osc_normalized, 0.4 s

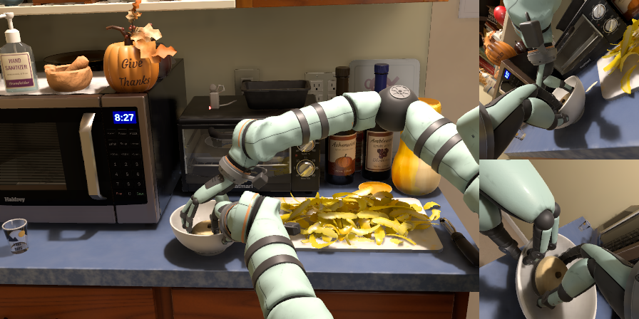R 615 -352 43, 0 0 -100, 99 14 0, 70, tips 13 -1 105, 18 81 106, 3 81 105. L 581 -291 57, 22 -38 -90, -45 78 -44, 1, tips 13 -36 104, 17 -49 105, 3 -50 106. Camera 461 574 541, 9 -93 -35, -100 -8 -4

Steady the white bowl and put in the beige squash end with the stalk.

[-0.001, 0.005, -0.057, 0.000, 0.000, 0.000, -0.37, 0.000, 0.000, 0.000, 0.000, 0.000, 0.000, 0.000, 0.000, 0.000, 0.000, 0.000, 0.000, 0.000, 0.000, 0.000, 1.00, 0.000, 0.000, 0.000, 0.000, 0.000, 0.000, 0.000, 0.000, 0.000]
